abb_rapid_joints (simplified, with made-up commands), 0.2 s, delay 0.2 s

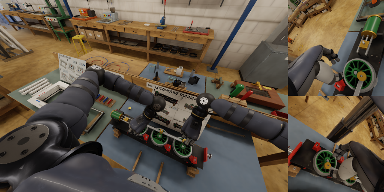R joints 77 29 -95 96 112 -92 -110, 386 -96 206, 0 0 -100, -100 7 0, 36, tips 15 21 124, 24 72 125, 6 72 125, -10 40 66, -21 39 60. L joints 79 35 -105 117 100 -101 -132, 314 175 194, 0 0 -100, 80 -60 0, 33, tips 16 -23 124, 24 -71 126, 6 -71 125, -10 -40 66, -21 -39 59. Torso joints 868. Base. Camera 121 36 738, 60 30 -74, 45 -89 0
T_ROB_R: MoveAbsJ [77.1,28.6,-95.1,95.7,112.3,-92.1,-110.1], v10, fine, tool0;
T_ROB_R: g_MoveTo 36.0;
T_ROB_R: Set_thumb [14.7,21.3,124.4];
T_ROB_R: Set_index [24.2,72.3,125.0];
T_ROB_R: Set_middle [6.2,72.5,125.2];
T_ROB_R: Set_ring [-9.5,39.8,66.1];
T_ROB_R: Set_little [-21.2,38.9,59.7];
T_ROB_L: MoveAbsJ [79.5,34.5,-105.0,116.8,99.8,-100.8,-131.8], v10, fine, tool0;
T_ROB_L: g_MoveTo 32.6;
T_ROB_L: Set_thumb [15.5,-23.0,124.5];
T_ROB_L: Set_index [24.0,-70.5,125.5];
T_ROB_L: Set_middle [6.0,-70.7,125.0];
T_ROB_L: Set_ring [-9.7,-40.1,65.8];
T_ROB_L: Set_little [-21.4,-38.6,59.5];
Set_torso [867.8];
Set_base [0.0,0.0,0.0];

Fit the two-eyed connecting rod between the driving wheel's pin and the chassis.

T_ROB_R: MoveAbsJ [78.5,29.0,-94.1,96.8,113.8,-93.3,-108.9], v30, fine, tool0;
T_ROB_R: Set_thumb [14.1,21.6,124.8];
T_ROB_R: Set_middle [6.2,71.9,125.2];
T_ROB_R: Set_little [-20.9,39.5,59.5];
T_ROB_L: MoveAbsJ [79.4,34.5,-104.9,116.9,99.7,-100.9,-131.7], v30, fine, tool0;
T_ROB_L: g_MoveTo 33.0;
T_ROB_L: Set_thumb [16.2,-23.1,124.6];
T_ROB_L: Set_index [23.6,-70.5,125.8];
T_ROB_L: Set_middle [5.5,-70.6,124.8];
T_ROB_L: Set_little [-21.2,-38.6,59.6];
Set_torso [851.0];
